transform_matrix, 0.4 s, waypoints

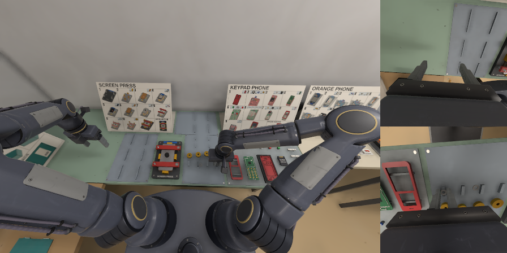R 312 -130 19, 0 1 -100, -3 100 1, 15. L 336 455 142, -1 0 -100, 0 -100 0, 82. Base. Camera 47 3 665, 62 2 -79, 3 -100 0
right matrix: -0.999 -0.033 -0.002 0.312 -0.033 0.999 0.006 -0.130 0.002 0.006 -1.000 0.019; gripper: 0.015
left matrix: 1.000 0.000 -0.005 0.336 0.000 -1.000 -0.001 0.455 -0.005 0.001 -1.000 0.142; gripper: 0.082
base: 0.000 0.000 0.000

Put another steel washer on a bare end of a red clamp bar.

right matrix: -0.999 -0.033 0.000 0.312 -0.033 0.999 -0.002 -0.121 0.000 -0.002 -1.000 0.051; gripper: 0.011
left matrix: 1.000 0.005 -0.009 0.336 0.005 -1.000 -0.007 0.455 -0.009 0.007 -1.000 0.142
base: 0.000 0.000 -0.001
